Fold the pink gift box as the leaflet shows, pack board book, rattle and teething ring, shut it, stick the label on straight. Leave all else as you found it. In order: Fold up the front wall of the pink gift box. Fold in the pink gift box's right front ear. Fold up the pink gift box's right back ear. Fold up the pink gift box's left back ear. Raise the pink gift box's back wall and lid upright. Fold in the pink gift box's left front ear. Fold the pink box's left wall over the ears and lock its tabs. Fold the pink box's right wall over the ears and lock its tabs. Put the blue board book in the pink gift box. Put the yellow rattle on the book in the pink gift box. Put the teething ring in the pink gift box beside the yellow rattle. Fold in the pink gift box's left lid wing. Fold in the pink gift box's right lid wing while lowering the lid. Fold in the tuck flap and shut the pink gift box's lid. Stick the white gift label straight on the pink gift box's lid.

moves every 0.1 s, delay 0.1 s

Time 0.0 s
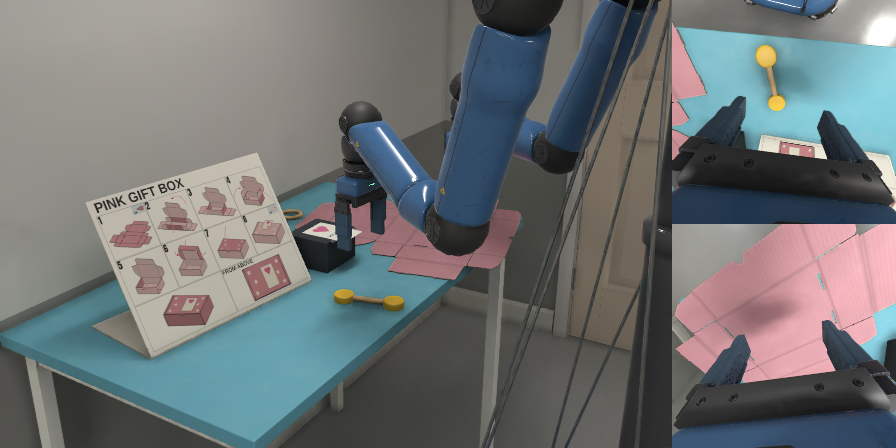C521 R568642687500600500436500423094e604602618 L504639594500600500436500423094e539605526

hold
B500499500
B500495502
B500489504
B500483505
B500478507
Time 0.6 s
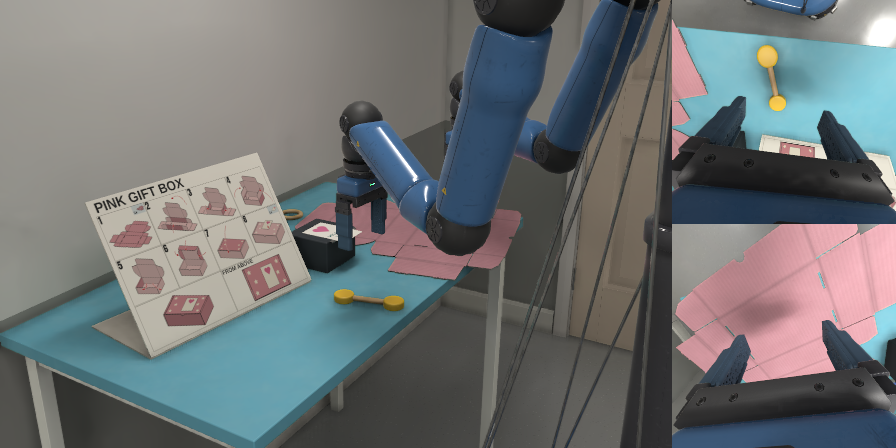C521 R568641688500600500437500422094e605602620 L505639594500600500437500422094e541605528

B500473509
B500469510
B500465511
B500461513
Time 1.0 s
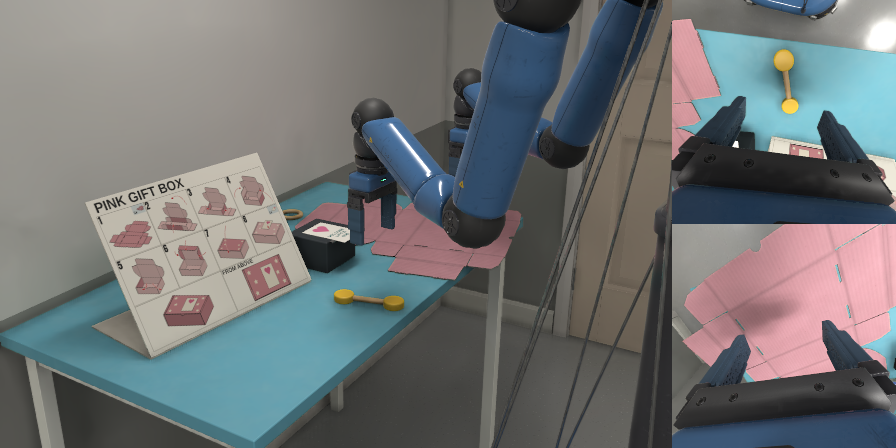C521 R572642697500600500439500421094e610602629 L511639601500600500439500421094e548605535

B500456514
B500453515
B500450516
B500448517
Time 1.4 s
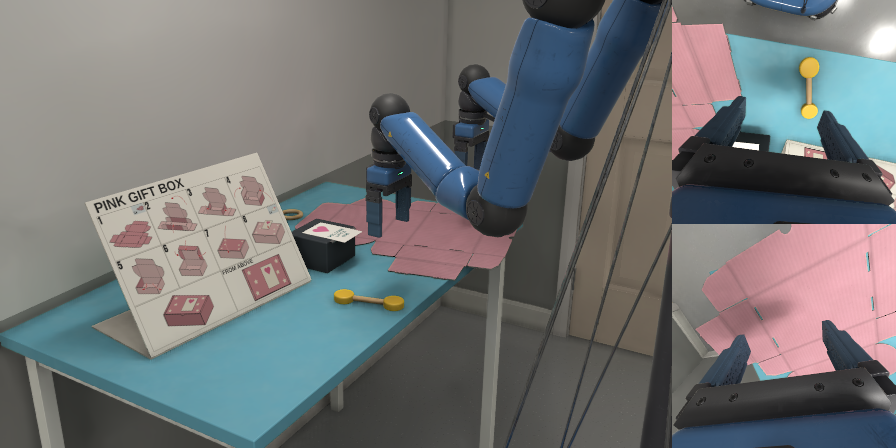C521 R577641710500600500442500418094e618602644 L520639612500600500442500418094e560605548

B501446518
B501444519
B501443519
B500442519
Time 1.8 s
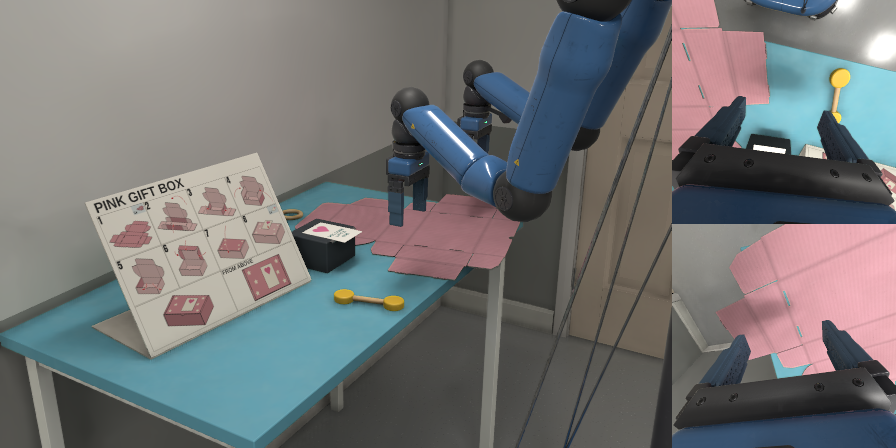C521 R582641728500600500447500415094e626602664 L531639626500600500447500415094e574605564

B500442519
B500442519
B501443518
B501444518
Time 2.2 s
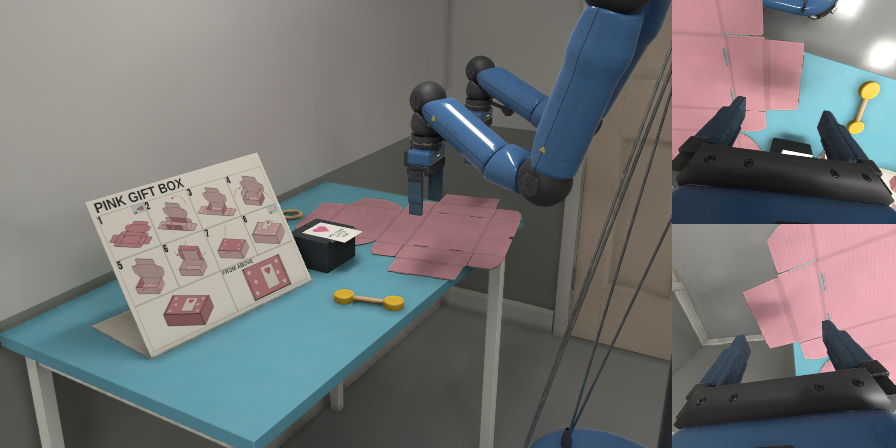C521 R587642747500600500452500412094e635602686 L542639643500600500452500412094e589605583

B500445518
B500448517
B500451516
B500454515
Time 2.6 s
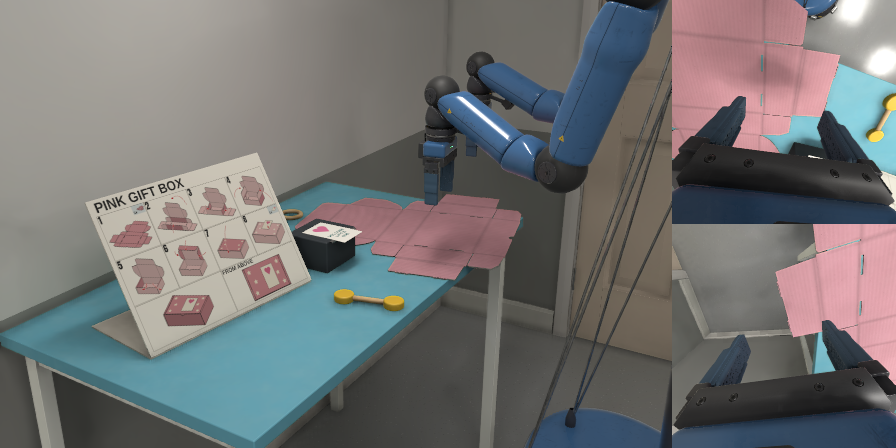C521 R590642765500600500457500410094e641602706 L551639659500600500457500410094e601605602

B500457514
B500461513
B500466511
B500470510
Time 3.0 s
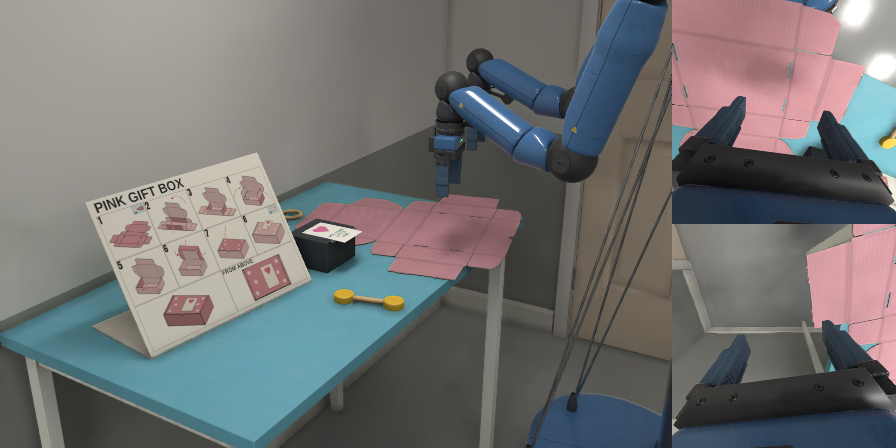C521 R592642779500600500461500408094e646602723 L558639671500600500461500408094e610605617

B500475508
B500480507
B500485505
B500490503
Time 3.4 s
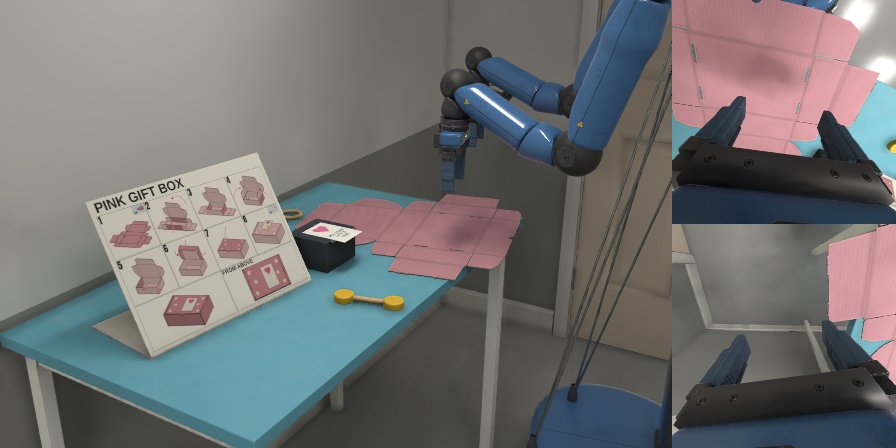C521 R593642788500600500464500407094e648602733 L561639679500600500464500407094e615605626

B500495501
hold
hold
R500499499
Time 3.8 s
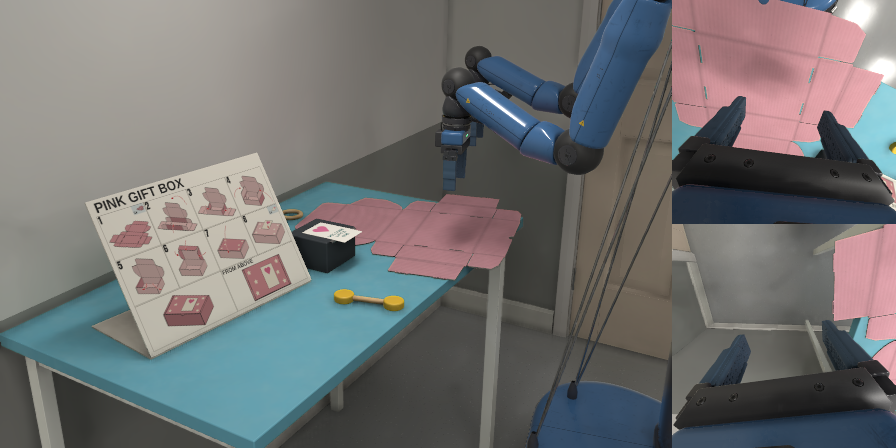C521 R593642790500600500464500407094e649602736 L562639681500600500464500407094e617605628

hold
hold
hold
R500503500e500503500 L500503500e500503500
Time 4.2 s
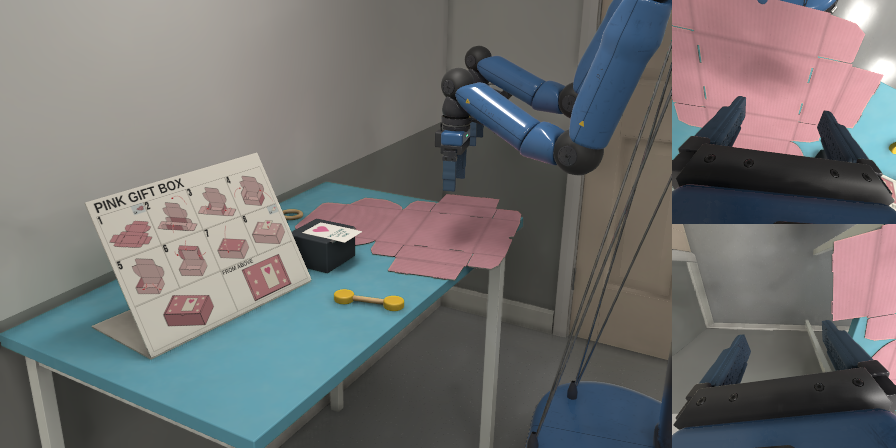C521 R593642790500600500464500407094e648602736 L562639681500600500464500407094e617605628

R500510500e500510500 L500510499e500510500
R500515499e500517500 L500516499e500517500
R500516500e500518500 L500516500e500517500
R500511500e500512500 L500510501e500512500
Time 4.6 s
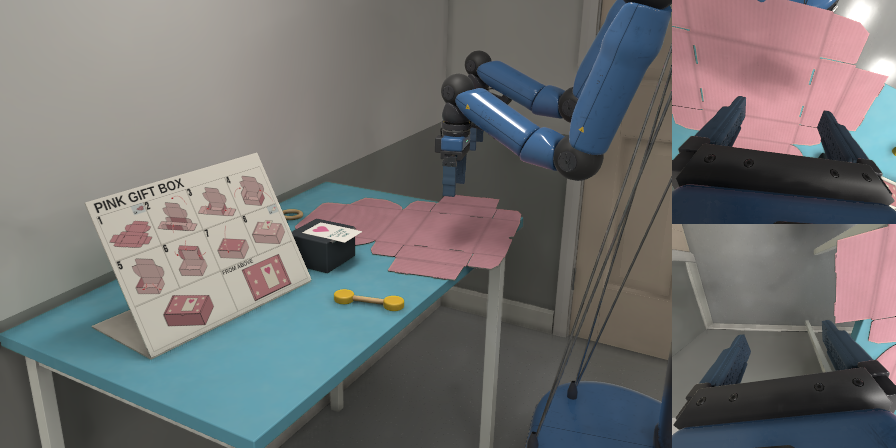C521 R593646790500600500464500407094e649606736 L562643681500600500464500407094e617610628

hold
hold
L501500499
hold
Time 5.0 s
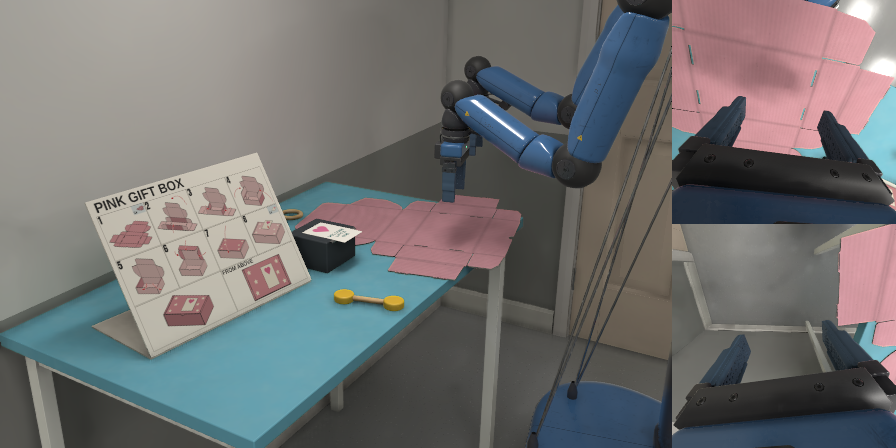C521 R593649790500600500464500407094e648609736 L562646681500600500464500407094e616612628

hold
R502503484500493500492 L491513506500500500496
R505505467500485500483 L482527512500500500490
R506506459500482500500 L476534515
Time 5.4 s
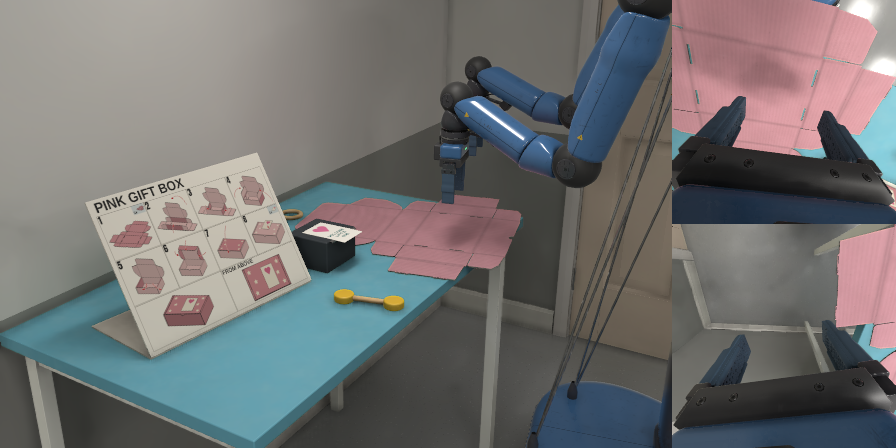C521 R593649787500600500468500405094e650610734 L561648682500600500464500407094e616612629

R506506457499482500483 L474537516500500500486
R507507457499482499500 L476535515
R507507458499481499491 L480529513
R506507458499481500500 L488516508
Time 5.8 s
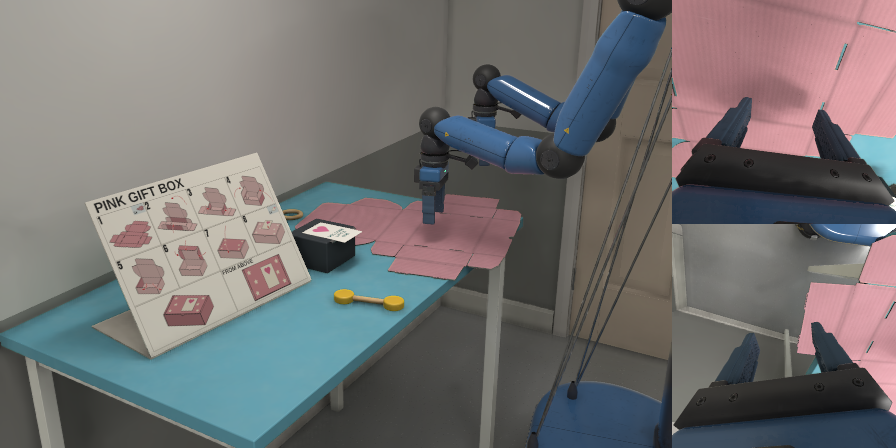C521 R596652768501600500496500400068e658614722 L550664689501600499464500407080e608609635

R506507457499481500492
R507507457499482500500 L500500500
R507506457499482500491
R507506457499481500500
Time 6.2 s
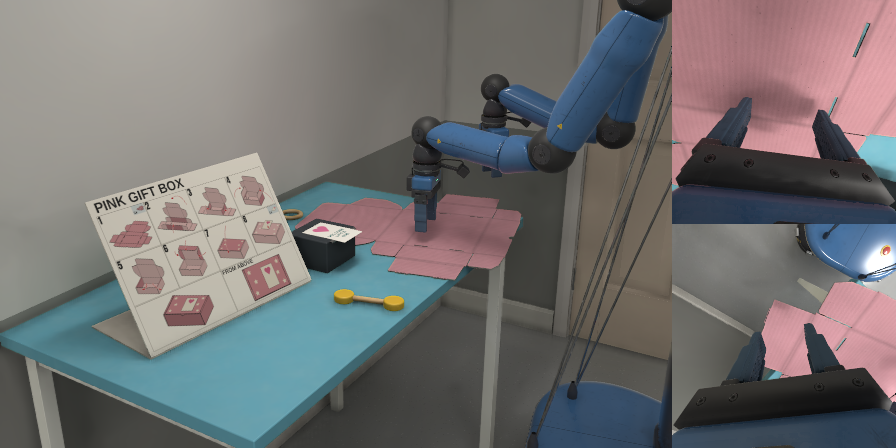C521 R599655749501600499525499403051e667616714 L547668691500600500464500407080e606607637

R507507458499481500491
R506507458499482500500
R506507457499482500492
R506507457499481500500
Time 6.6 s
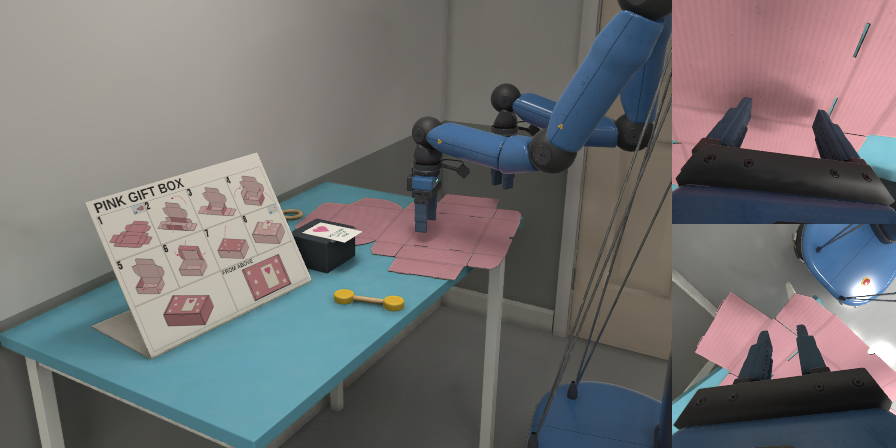C521 R602658730502600499552498414033e677616709 L547668691500600500464500407080e606607637

R507507457499481500491
R507506457499482500500
R506506458499482500492
R506507458499481499500
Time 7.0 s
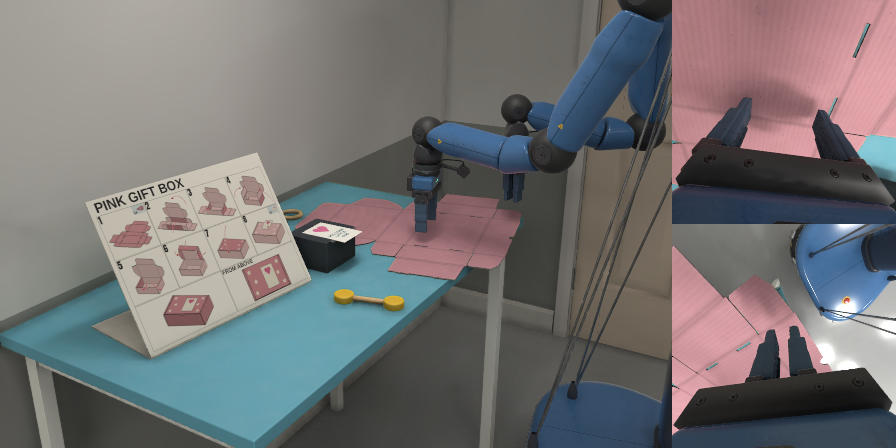C521 R606661711502600499574498433016e683616710 L547668691500600500464500407080e606607637

R506507458499482499493
R505506459499483500500
R505505464499484500500
R503503479499491500500
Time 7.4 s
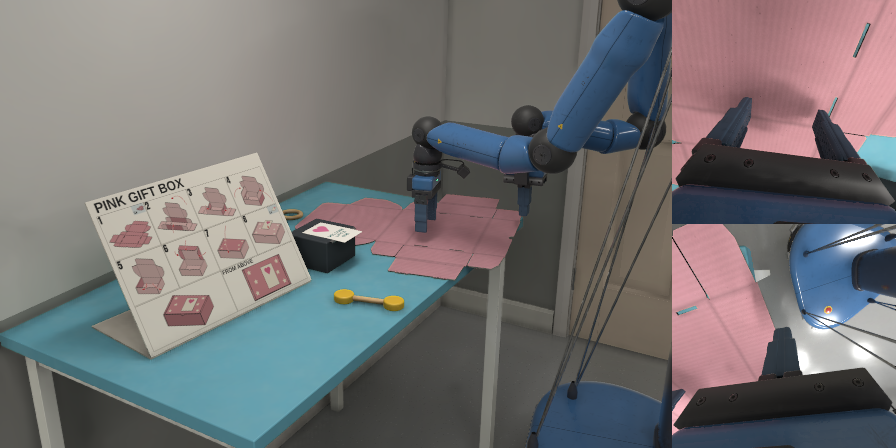C521 R609664693503600500590497456000e684616712 L547668691500600500464500407080e606607637

R500501493
R499500499499500500500
hold
R499500501 L500501500
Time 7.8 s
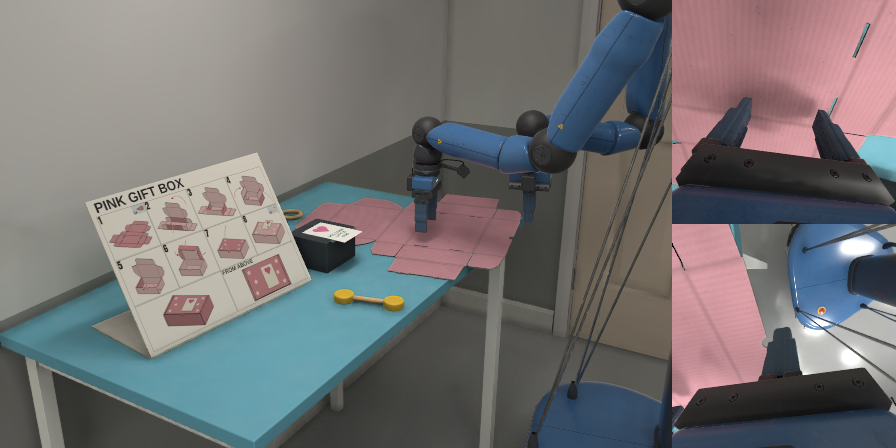C521 R609665687503600499593497464000e683616713 L547668691500600500464500407080e606607637

R498505501 L500507500
R496509501 L501513500
R495511502 L501513500
R495510502 L500510500
